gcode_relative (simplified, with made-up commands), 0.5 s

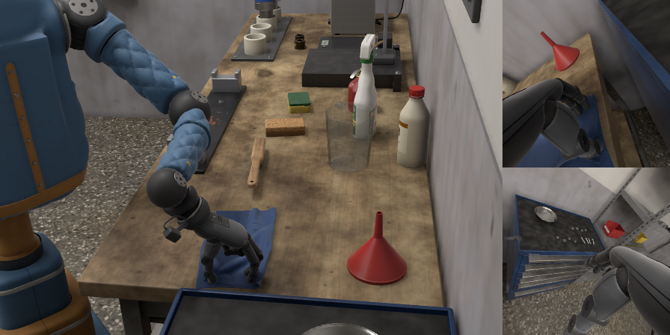R 430 -100 400, 0 0 -100, 100 0 0, 96, tips 17 -13 122, 29 106 123, 6 107 125, -18 107 121. L 576 267 17, -1 -1 -100, -47 -88 1, 54, tips 17 -11 124, 27 -82 124, 6 -80 124, -13 -40 65. Camera 1445 -250 781, -74 49 -47, 57 82 -5

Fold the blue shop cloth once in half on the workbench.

T2 G91 G1 X-2.1 Y-3.6 Z-0.5 A0.0 B0.0 C0.0 S57.4
T2 M100 (thumb) -0.1 5.0 -0.5
T2 M100 (index) -0.1 -4.1 0.9
T2 M100 (middle) 0.0 -5.6 0.4
T2 M100 (ring) 0.0 0.0 1.1
